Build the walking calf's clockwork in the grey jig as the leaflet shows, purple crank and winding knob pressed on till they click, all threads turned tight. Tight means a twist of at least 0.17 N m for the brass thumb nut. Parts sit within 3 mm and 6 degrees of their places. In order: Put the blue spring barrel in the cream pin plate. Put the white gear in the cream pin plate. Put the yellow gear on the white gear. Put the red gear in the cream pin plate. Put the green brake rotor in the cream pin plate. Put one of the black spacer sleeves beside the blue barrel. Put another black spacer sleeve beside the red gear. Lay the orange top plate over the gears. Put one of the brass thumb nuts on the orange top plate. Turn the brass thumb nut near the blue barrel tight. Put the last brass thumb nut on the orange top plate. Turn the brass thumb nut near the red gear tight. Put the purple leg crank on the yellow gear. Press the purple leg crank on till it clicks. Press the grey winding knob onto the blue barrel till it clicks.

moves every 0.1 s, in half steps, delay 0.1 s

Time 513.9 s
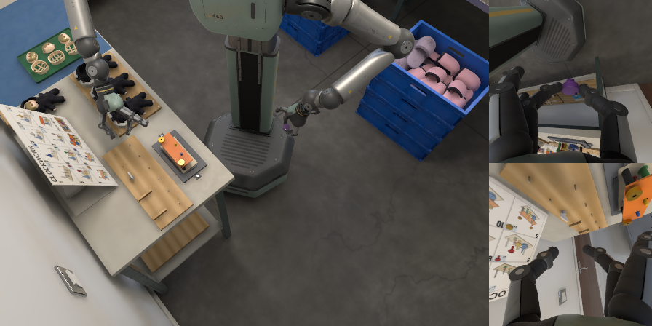C565 R383801421521570432597495525038t500472645i523601631m500527647r477603629e352704529 L539838449470595510516516403022t500521644i523423645m500481646r477422645e624749471

L449460456500538504500e451546422
L450460454500538504500e451528404
L450460452498538504500e451514398
L450460454498538504500e447506398
L449464456500538504500e443498400
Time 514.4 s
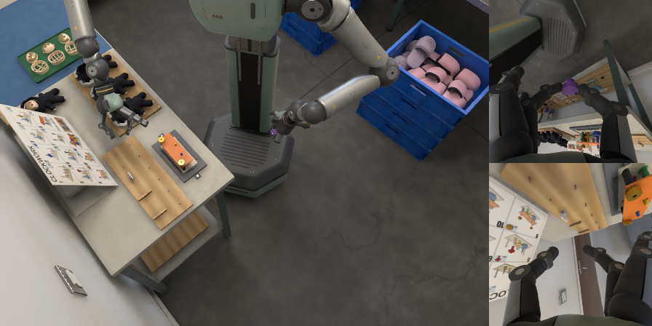C565 R383801421521570432597495525038t500472645i523601631m500527647r477603629e353704529 L525828436472594519480514403022t500521644i523423645m500481646r477422645e611756446

L446468454500536506500e443482400
L446472454498536506500e441468400
L446474454498538506500e437464404
L444478454498538504500e429466414
L445482456498536504500e425470424
